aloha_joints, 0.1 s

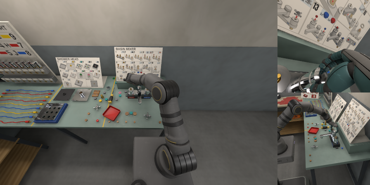R joints -12 44 21 80 -61 56 100, 583 155 920, 0 0 -100, 78 -63 0, 36, tips 13 14 105, 20 63 105, 5 62 106. Torso joints 558. Base. Head 0 50. Camera 17 159 1526, 64 0 -77, 0 -100 0
[-0.203, 0.775, 0.362, 1.402, -1.070, 0.980, 1.738, 0.45, 0.013, 0.014, 0.105, 0.020, 0.063, 0.105, 0.005, 0.062, 0.106, 0.558, 0.000, 0.000, 0.000, -0.001, 0.873]

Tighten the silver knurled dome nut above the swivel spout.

[0.021, 0.659, 0.472, 1.629, -1.125, 0.538, 1.236, 0.55, 0.013, 0.010, 0.105, 0.020, 0.066, 0.105, 0.005, 0.066, 0.106, 0.558, 0.000, 0.000, 0.000, -0.001, 0.873]
